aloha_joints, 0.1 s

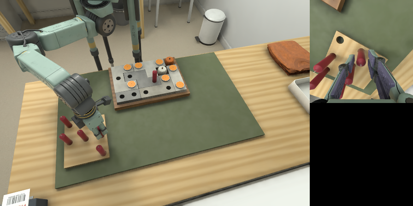R joints 38 102 -79 89 -78 101 -83, 760 75 89, 0 0 -100, 69 72 0, 33. Torso joints 617. Base. Camera 1011 282 701, -53 0 -85, -4 100 3
[0.662, 1.788, -1.379, 1.559, -1.355, 1.763, -1.441, 0.28, 0.617, 0.000, 0.000, 0.000]

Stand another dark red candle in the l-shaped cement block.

[0.663, 1.782, -1.386, 1.564, -1.361, 1.756, -1.439, 0.14, 0.617, 0.000, 0.000, 0.000]
